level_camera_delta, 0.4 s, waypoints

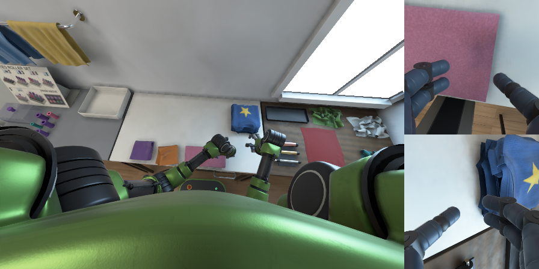R 311 793 306, -6 81 59, 4 -59 81, 27, tips 0 -22 146, 12 21 147, -12 21 147. L 134 861 230, -12 99 1, 99 12 -7, 51, tips 0 35 146, 12 -34 146, -12 -34 147. Base. Head 3 66. Camera 1701, 0 91 41, 100 0 0

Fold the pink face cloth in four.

R501500500500500500499i500500500m500500500 L502501500500499499501t500499500i500501500m500501500 B500500500
